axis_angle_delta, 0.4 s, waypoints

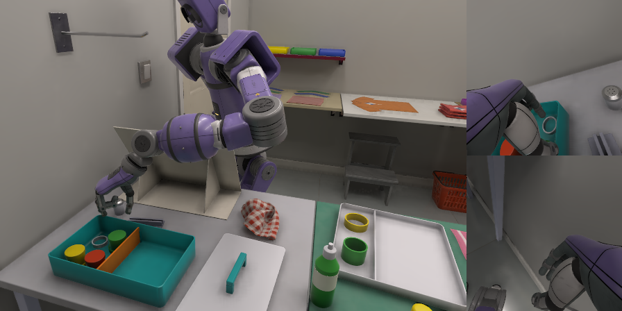R 141 -178 684, -37 15 -92, 84 -36 -40, 30, tips 15 24 124, 21 69 126, 4 69 125, -12 70 122. L 478 285 913, 0 0 -100, -96 27 0, 29, tips 14 -17 125, 15 -78 126, 6 -44 75, -10 -40 66. Base. Camera 536 1051 1388, -44 -81 -40, -88 47 2

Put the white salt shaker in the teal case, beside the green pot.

right position: 0.0 0.0 0.0; thumb: 0.0 0.0 0.0; index: 0.0 0.0 0.0; middle: 0.0 -0.1 0.0; ring: 0.0 0.0 0.0
left position: -0.8 -5.2 0.4; rotation: 0.01 0.00 -1.00 17.4; gripper: 2.8; thumb: 0.0 0.0 0.0; index: 0.0 0.0 0.0; middle: 0.0 0.0 0.0; ring: 0.0 0.0 0.0
base: 0.0 0.0 0.0
